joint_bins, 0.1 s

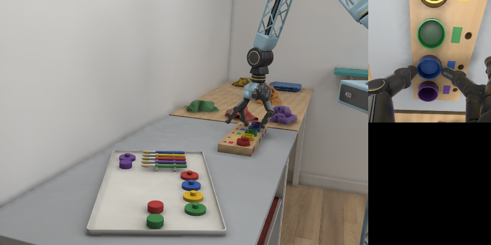R joints 56 39 -1 123 1 17 -27, 347 -448 71, 0 -1 -100, 86 -50 0, 46, tips 0 -36 176, 30 107 170, 0 33 178, -30 111 168. Torso joints 553. Base. Camera 962 1182 510, -18 -95 -25, -98 18 4

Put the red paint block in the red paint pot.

124 126 128 130 129 128 131 88 128 127 128 128 131 125 128 129 128 128 129 127 128 128 128 128
